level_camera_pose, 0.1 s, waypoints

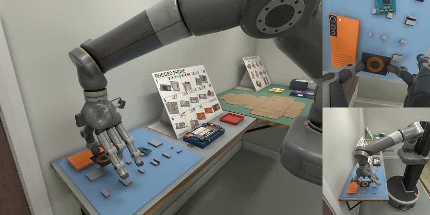R -173 316 475, 1 100 0, 82 -1 -57, 57, tips 0 -43 167, 30 111 168, 0 38 165, -30 113 167. Base. Camera 1183, 0 33 94, 100 1 0
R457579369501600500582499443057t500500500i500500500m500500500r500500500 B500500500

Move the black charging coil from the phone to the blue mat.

R451585366500600500582500443043t500503499m500495499r500504497
